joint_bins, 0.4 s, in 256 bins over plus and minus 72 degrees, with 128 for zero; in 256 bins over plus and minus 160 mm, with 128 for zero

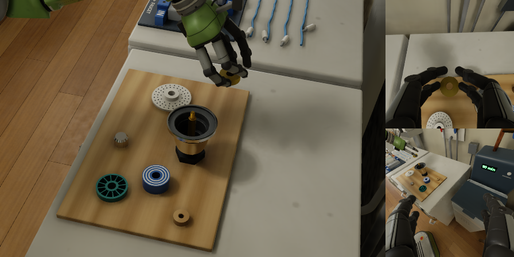R joints 4 9 43 84 95 -129 102, 590 -50 267, 36 70 -62, 85 -52 -10, 126, tips 18 -74 147, 18 74 147, -18 74 147, -18 -74 147. L joints 40 9 68 29 41 -85 88, 616 564 154, 60 16 -79, 25 -97 0, 13, tips 18 17 143, 18 -12 142, -18 -26 146, -18 25 146. Torso joints 735. Base. Camera 944 -181 807, -34 61 -71, 85 53 5

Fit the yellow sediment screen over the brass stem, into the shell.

128 128 128 128 128 128 128 255 128 128 128 128 128 128 128 128 128 128 128 128 115 102 148 141 113 125 155 25 128 128 128 128 128 128 128 128 128 128 128 128 128 128 128 128
